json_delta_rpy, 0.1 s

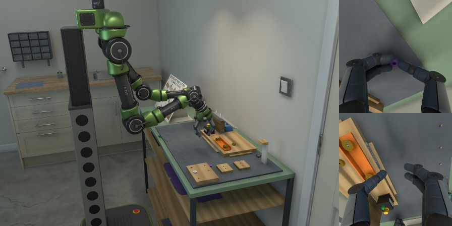R 532 -196 103, -1 0 -100, -97 24 1, 38, tips 0 -28 145, 12 27 147, -12 27 147. L 657 187 23, 0 0 -100, 71 71 0, 8, tips 0 13 129, 12 -11 131, -12 -13 131. Base. Camera -47 -1613 778, 24 91 -34, 96 -27 -3

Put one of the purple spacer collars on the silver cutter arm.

{"left": {"position": {"x": 1.8, "y": -13.4, "z": 16.6}, "rotation": {"roll": 0.0, "pitch": 0.0, "yaw": -1.1}, "grip": 0.00}}
